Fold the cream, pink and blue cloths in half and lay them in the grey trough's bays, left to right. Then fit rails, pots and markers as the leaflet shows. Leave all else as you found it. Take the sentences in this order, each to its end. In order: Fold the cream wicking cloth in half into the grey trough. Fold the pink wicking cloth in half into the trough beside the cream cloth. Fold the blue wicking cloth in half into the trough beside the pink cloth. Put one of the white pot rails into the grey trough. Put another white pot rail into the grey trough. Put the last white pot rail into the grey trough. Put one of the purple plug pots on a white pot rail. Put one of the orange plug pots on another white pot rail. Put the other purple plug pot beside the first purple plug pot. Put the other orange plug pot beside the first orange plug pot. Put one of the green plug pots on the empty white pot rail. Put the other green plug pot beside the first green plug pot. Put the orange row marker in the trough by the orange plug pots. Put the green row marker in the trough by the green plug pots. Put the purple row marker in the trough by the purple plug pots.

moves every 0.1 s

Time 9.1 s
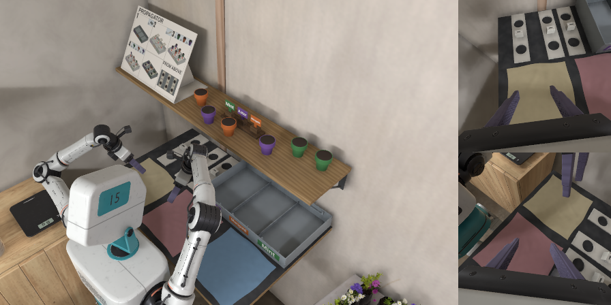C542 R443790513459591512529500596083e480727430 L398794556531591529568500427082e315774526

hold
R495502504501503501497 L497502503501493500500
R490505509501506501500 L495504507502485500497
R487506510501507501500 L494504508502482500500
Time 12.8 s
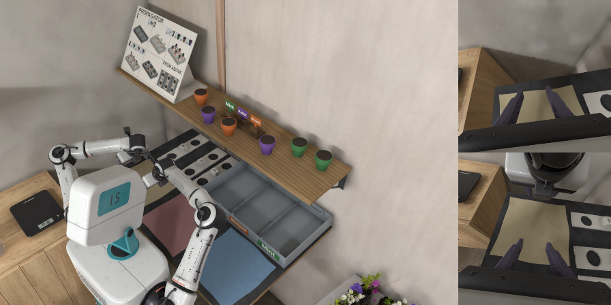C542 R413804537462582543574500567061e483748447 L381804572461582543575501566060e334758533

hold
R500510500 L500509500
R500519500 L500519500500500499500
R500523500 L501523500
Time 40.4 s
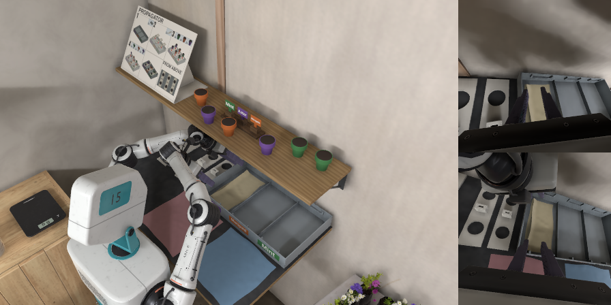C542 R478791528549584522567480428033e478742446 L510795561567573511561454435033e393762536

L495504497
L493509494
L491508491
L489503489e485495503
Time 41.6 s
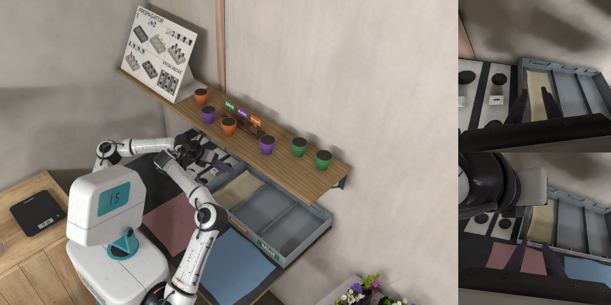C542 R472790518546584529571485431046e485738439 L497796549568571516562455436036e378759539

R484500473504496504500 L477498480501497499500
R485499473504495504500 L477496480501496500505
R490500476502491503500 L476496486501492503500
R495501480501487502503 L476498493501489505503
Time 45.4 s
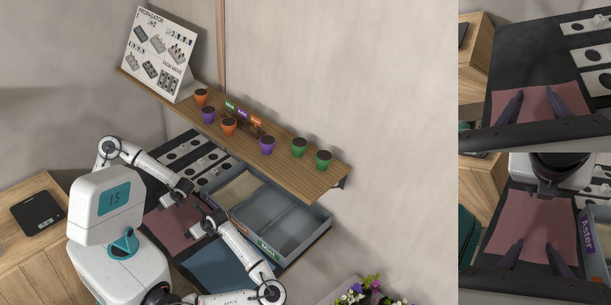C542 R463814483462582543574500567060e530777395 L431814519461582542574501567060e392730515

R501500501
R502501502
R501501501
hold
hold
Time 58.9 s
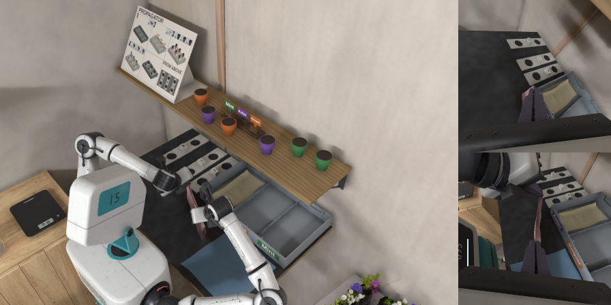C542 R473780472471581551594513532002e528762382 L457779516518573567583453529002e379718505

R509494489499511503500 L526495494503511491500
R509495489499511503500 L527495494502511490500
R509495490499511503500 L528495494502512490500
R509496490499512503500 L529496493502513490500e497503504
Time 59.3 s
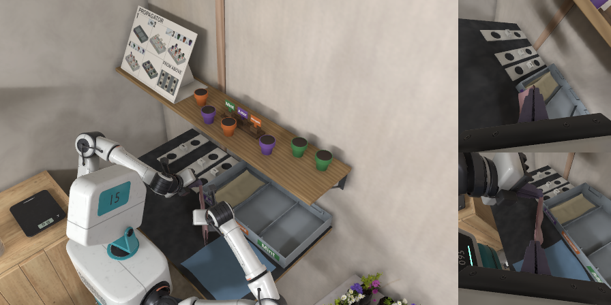C542 R477777466478581555597518513002e527762376 L471777513542565564579439511002e378719507

R509497490499513503500 L530497492501513490500
R510497490500513502500 L530498491500513490500
R510498491500513502500e496497484 L531499491500513490500
R509499490500514501500 L533499489499514490500
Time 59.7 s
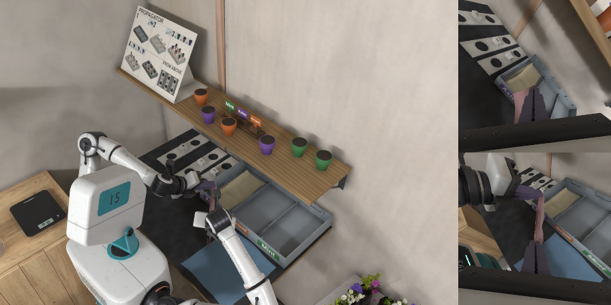C542 R481776462486580559597522493002e526761369 L484776509562557554569428496002e379722510

R509499490500515501500 L533500488499515490500
R507499492500513501500 L528500489499514491500
R505499494500511501500 L522500490499512493500
R504500495500509501500 L519500491498510494500e502508508
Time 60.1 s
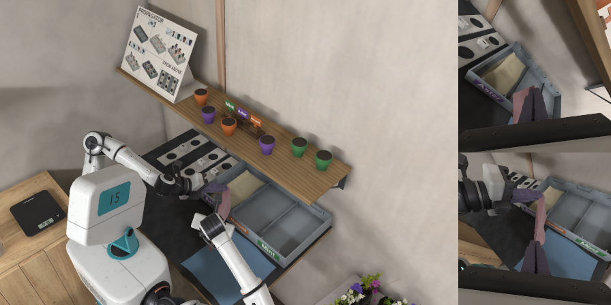C542 R484775459496580560595523477002e524760365 L495776505576550540560421485002e381726516

R504500495500509501500 L519500491498509495500
R504500495500510501500 L519500491499510495500
R504500496500509500500 L518500491499509495500
R502500497500505500500 L511500495499506496500
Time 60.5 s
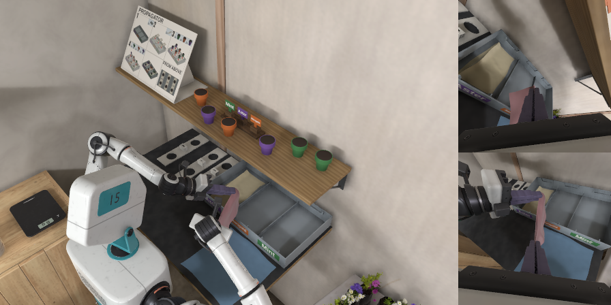C542 R486775457504579561590524463002e523759364 L504776500585545527550416479002e383730520

hold
hold
R500500500
L500500500
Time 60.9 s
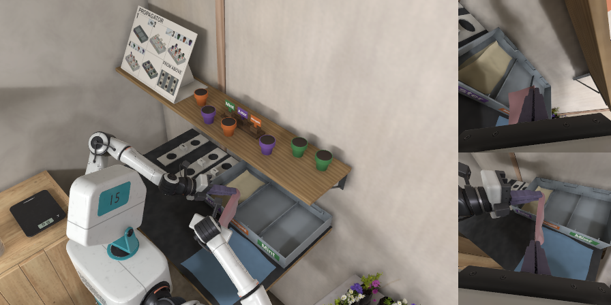C542 R486775457504579561590524463002e523759364 L504776500586544526549416479002e383731521

Le502504503
Le506515512
Le509524519
Le510527519
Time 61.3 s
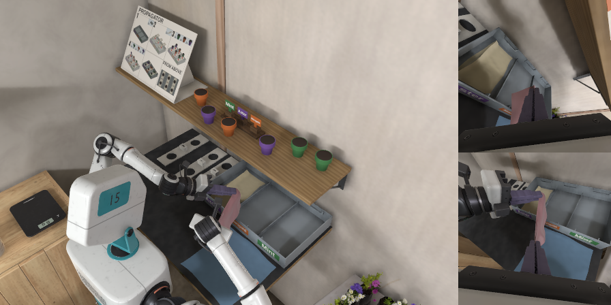C542 R486775457504579561590524463002e523759364 L504776500586544526550416479002e385737525

L500501500500500500500e511528517
Le512529515
Le512529514
R500500500500502500500 L503500499500501499500e512528511
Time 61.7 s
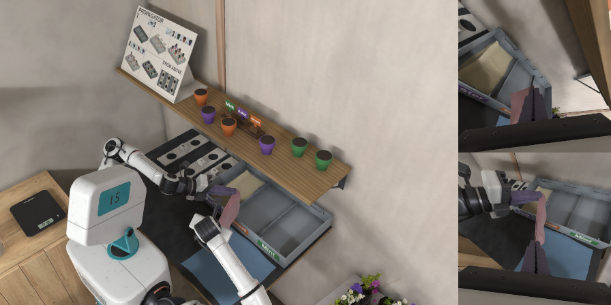C542 R486775457504579561589524462002e523759364 L504776500586544526550416479002e389749532

R502500498500505500500 L510500495499505497500e508522508
R504500496500508500500 L516500491498508496500e505516506
R505500496500509501500 L518500489498509495500
R505500497500509501500 L518500489498509495500
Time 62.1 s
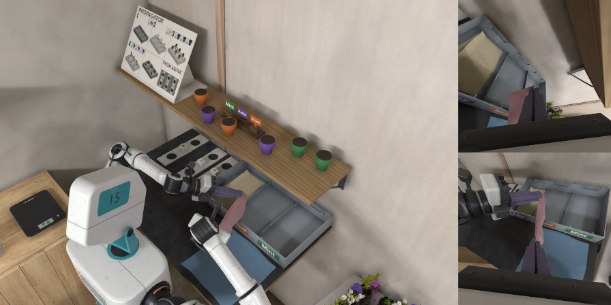C542 R487775455510579560585524454002e523758364 L510776497590540516543413476002e393757535

R505500497500510500500 L518501490497510496500
R506499497501510500500 L520500489497510495500
R509499498501512500500 L525500486496512494500
R512500498501514501500 L529500484496514494500e513514498
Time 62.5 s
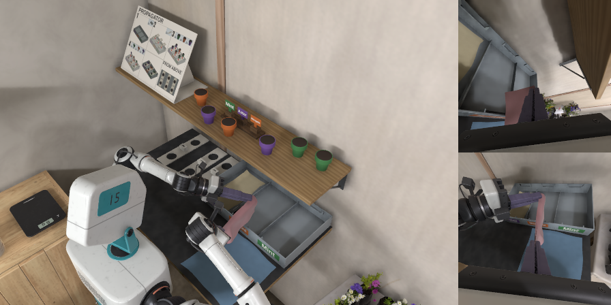C542 R491775454521579558575525438002e522756364 L521776491594534497532409474002e396764536

R514500499500512500500 L529501486496513495500e513509496
R516499500500510500500 L527500489496510496500
R517499502501507500500 L525501495497506497500
R519499504501504499500 L523501501499503498500
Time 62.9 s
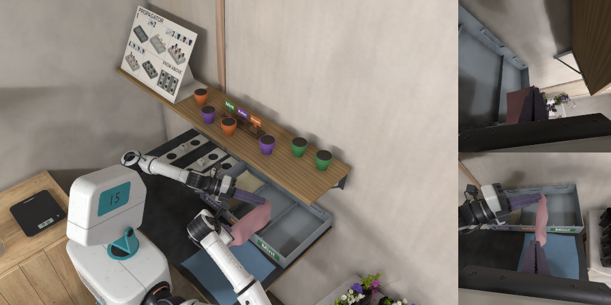C542 R498775455529578556566526429002e522755365 L533777487594528483524406475002e402768534

R524499509e501504497 L525502508501499498500
R530498516501501498500 L530504516501495498500
R535497522503501497500 L534507522501494498500e521506487
R536498525 L535508525502494498500e521504485
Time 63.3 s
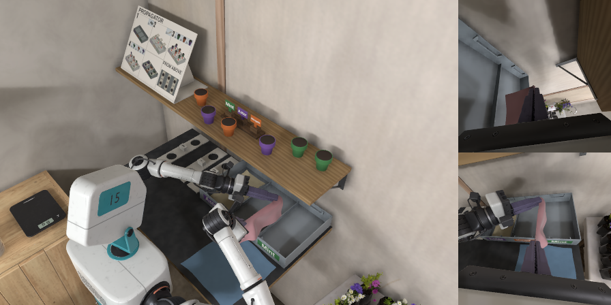C542 R510774461531576556565526429002e523757366 L544778493596527488523406475002e410770529

R535499525502500498500 L534507525
R534499524501501498500 L533506525501497500500
R534500525500501497500 L533505525
R532501525500500497500 L532505525501499500500
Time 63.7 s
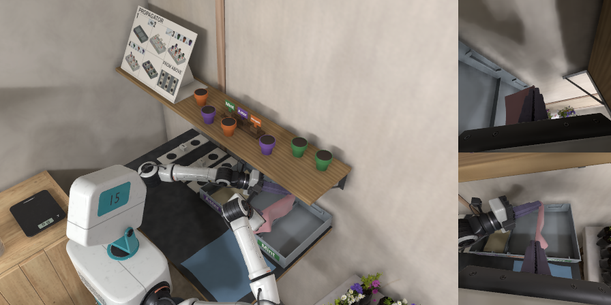C542 R527774474534575556565524428002e525759371 L561782505596527492524406475002e420772521

R527501520500500497500 L527505521502500500500
R520503514499500497500 L520506515502499501500
R511507506497500497500 L512506508503499502500
R504513500495500497500 L507506502505499503500
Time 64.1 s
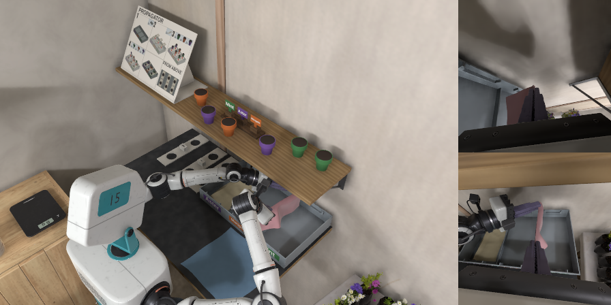C542 R534776479536576554566520428002e526759377 L568784510595529492526407472002e429777511

R502521498494499496500e500500501 L504506499506499504500
R501525498493499496500 L503505499506499505500
R500516498 L501503500504500504500
hold
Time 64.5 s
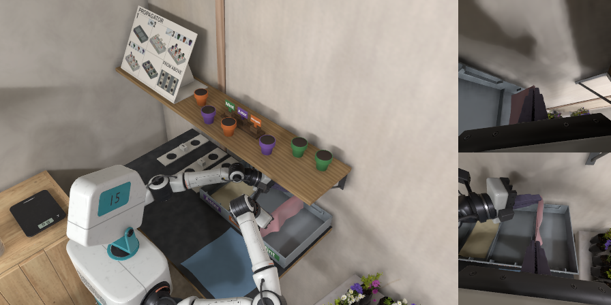C542 R535785478540578548567511427002e526759377 L569786510593536495532412465002e432775506

L500500500
hold
hold
hold
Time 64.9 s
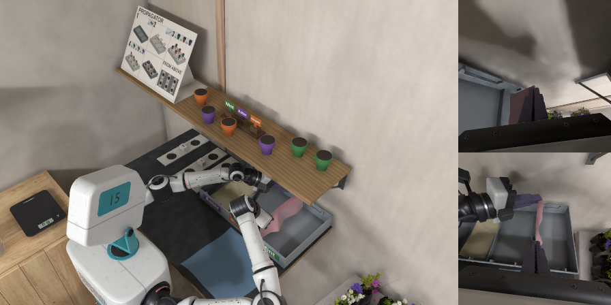C542 R535785478540578548567511427002e526760377 L569786510593536495532412465002e432775505

hold
hold
hold
hold
hold
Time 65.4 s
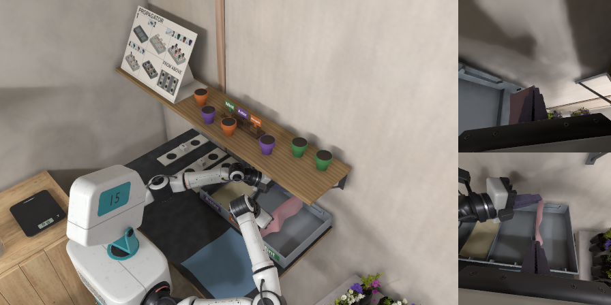C542 R535785478540578548567511427002e526760377 L569786510593536495532412465002e432775505

hold
R500501500499500500500
R499503502498500500500 L500503502501500501500
R497507503497500500500 L499506504502500502500
R496509504497500500500 L497508504502501502500
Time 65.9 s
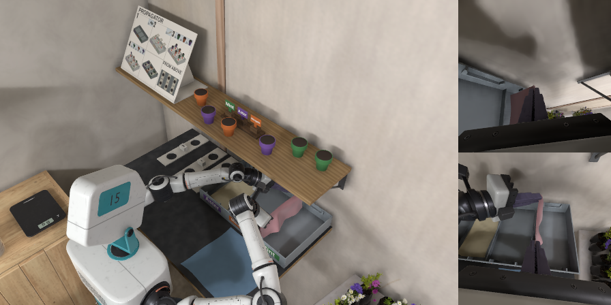C542 R534787479540580546567509427002e526759379 L569788511593537496533413464002e433775505

R495509505497500500500 L496508505503501503500
R495508506497500500500 L495507507503500503500
R494507506497500500500 L495506507503500503500
R493506508 L493506508503501503500
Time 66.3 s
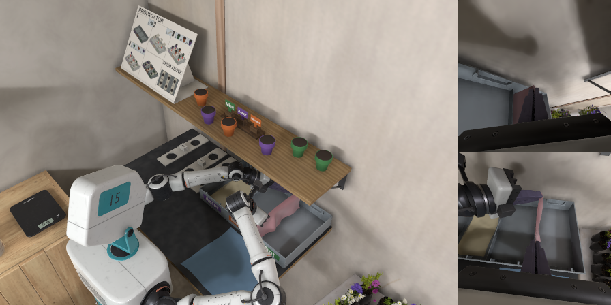C542 R532790481540581542568505426002e526758384 L566791513591542496537416460002e432775507

R492506509498500499500 L492505510502501503500
R490506510497500499500 L491505510502500503500
R490505510497500499500 L490506510502500503500
R490506510498499498500 L490506511503501503500
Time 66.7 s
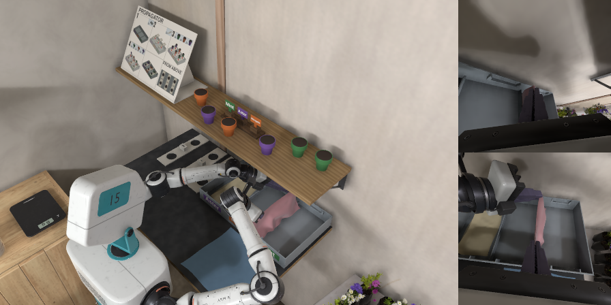C542 R528793486541582540568501426002e526757390 L562793518589546497540419457002e429775511

R490507510498500498500 L491506511503501503500
R490507510497500498500 L491507510503501503500
R491507510496500498500 L491508511503500504500
R491508510496500498500 L491509510503500504500
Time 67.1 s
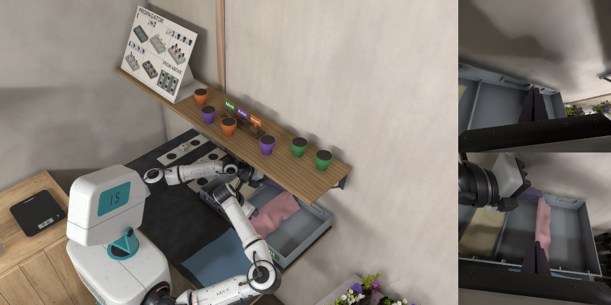C542 R524796490544582536568496427002e524755398 L558797522586551499544424453002e427775514

R491509509496500497500 L491508510504501504500
R491509509496500497500 L491508509504501504500
R491509509496500497500 L492509508503501504500
R492509509496500496500 L492510509503501504500
